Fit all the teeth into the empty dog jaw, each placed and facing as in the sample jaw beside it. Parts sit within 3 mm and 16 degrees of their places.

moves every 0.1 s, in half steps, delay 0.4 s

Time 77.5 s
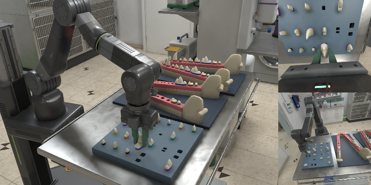C527 R498636434500600500591500459023e439537493

R530476614500450500500
R530482614502450500500
R530488614502450500500
R531496612500450500500
R531502612500450500500
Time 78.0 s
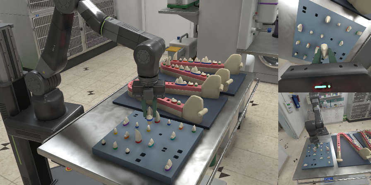C527 R507627463500600499600500503023e437529510

R530510614502450500500
R529514610502450500500
R527516601500456500500
R523516585500462500500
R515512560502472500500
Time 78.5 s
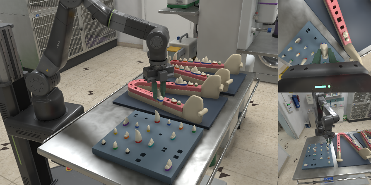C527 R516627494500600500587500549023e438528523

R508510535502484500500
R502506516
R499500504500498500500
hold
hold
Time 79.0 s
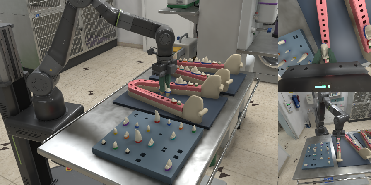C527 R522631514500600500568500573023e442530531

hold
hold
R497498497
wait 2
R496498499
hold
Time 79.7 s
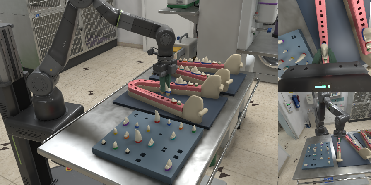C527 R523631514500600500567500574023e442530531

hold
R500514500
R500528500
R498530500
R498524498
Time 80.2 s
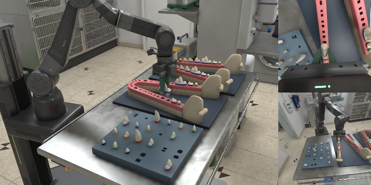C527 R522631514500600500567500574023e442530531

R498524498
R498522500
R498516498
R498508498
hold
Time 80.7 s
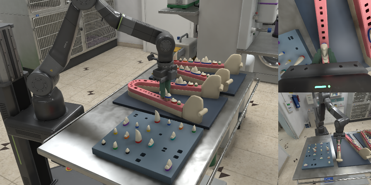C527 R523639514500600500567500574023e445532531

hold
R498500500500500500510
R498500500500500500508
hold
hold
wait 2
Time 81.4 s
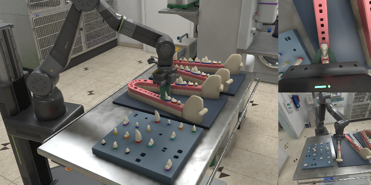C527 R523642514500600500567500574023e446533531

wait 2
R498472498
R495446497500502500500
R488436492500508500500
R480444484500516500500
R464460469500532500500
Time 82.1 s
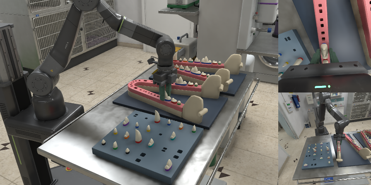C527 R523641514500600500567500574031e445532531

R447482456500548500500
R434500445500560500500
R427512438500568500500
R424522435500570500500
R424528433500570500500
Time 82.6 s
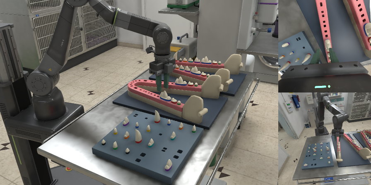C527 R517628509500600500580500560031e435526528

R424530435500570500500
R424530437498568500500
R430528442498562500500
R440526452500554500500
R458520466500538500500
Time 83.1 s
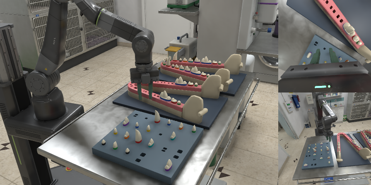C527 R497633492500600501600500500031e426522522

R475512479498524500500
R488506492
R496502499500502500500
hold
hold
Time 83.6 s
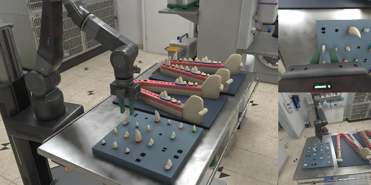C527 R481640480500600500588500453031e422521517

hold
hold
R500498502
hold
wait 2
R498522500
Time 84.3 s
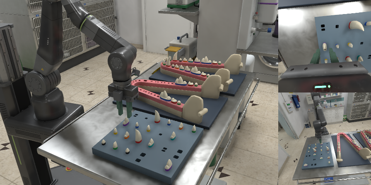C527 R481641479500600500587500450031e422521517

R498542500
R500542500
R500530500500500500469
R498516502
R498506502
hold
